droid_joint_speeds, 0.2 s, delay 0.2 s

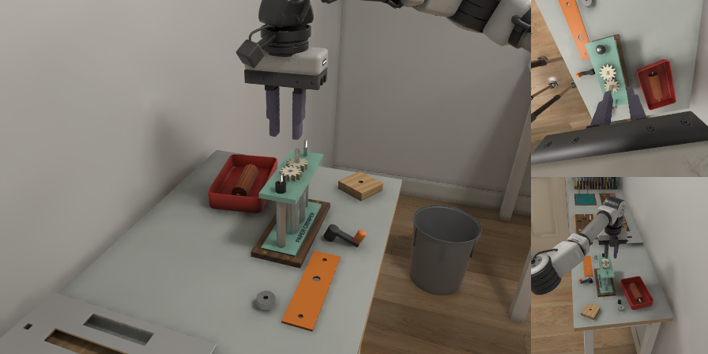R joints 28 109 -82 87 -71 98 -38, 753 167 176, 0 1 -100, 99 16 0, 26. Torso joints 532. Base. Camera 448 726 451, 46 -74 -49, -86 -51 -2

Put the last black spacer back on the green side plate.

[0.27, -0.25, -0.18, 0.01, -0.24, -0.18, -0.34, 0.77, 0.000, 0.000, 0.000, 0.00]
